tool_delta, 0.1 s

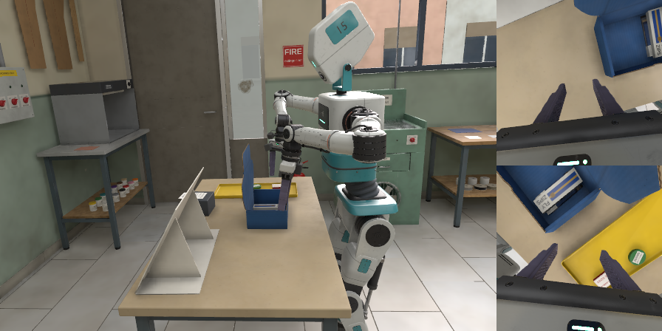R 122 507 1619, -10 99 -8, -62 0 78, 94. L 101 480 1194, -17 98 5, 26 0 97, 60. Base. Camera 1427, -1 27 96, 100 5 0

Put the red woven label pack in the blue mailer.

R460544500505499465500 L500500500500500500500
